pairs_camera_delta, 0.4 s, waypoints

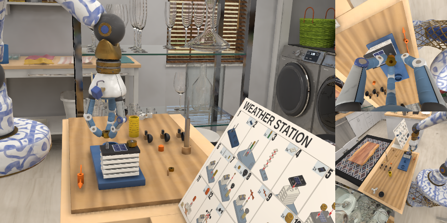R -153 49 942, -6 97 24, -79 -19 58, 20, tips 0 -19 147, 15 9 146, -15 9 146. Base. Camera 1336, 3 -96 -27

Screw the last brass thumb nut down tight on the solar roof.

position x=+0 y=+7 z=+3 rotation rx=+0.1 ry=-0.2 rz=+1.1 grip=-14 thumb thumb_x=+0 thumb_y=+13 thumb_z=-6 index index_x=-15 index_y=-10 index_z=-9 middle middle_x=+14 middle_y=-8 middle_z=-8 | base forward=+0 left=+0 turn_left=+0.0
